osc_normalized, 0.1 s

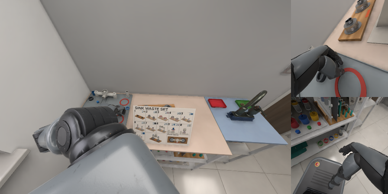R 190 -66 637, -37 37 -85, 90 -9 -43, 96, tips 17 -13 122, 29 106 123, 6 107 125, -18 107 121. L 225 612 857, 1 0 -100, -95 -32 -1, 12, tips 17 -32 124, 25 -61 124, 6 -61 125, -13 -40 67. Base. Head 54 46. Camera 98 66 1619, 41 56 -72, 81 -59 0

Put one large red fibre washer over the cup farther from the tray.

[0.000, 0.000, 0.000, 0.000, 0.000, 0.000, -1.00, 0.000, 0.000, 0.000, 0.000, 0.000, 0.000, 0.000, 0.000, 0.000, 0.000, 0.000, 0.000, -0.007, -0.001, -0.025, 0.000, 0.000, 0.000, 0.74, 0.000, 0.000, 0.000, 0.000, 0.000, 0.000, 0.000, 0.000, 0.000, 0.000, 0.000, 0.000, 0.000, 0.000, 0.000, 0.000, 0.000]
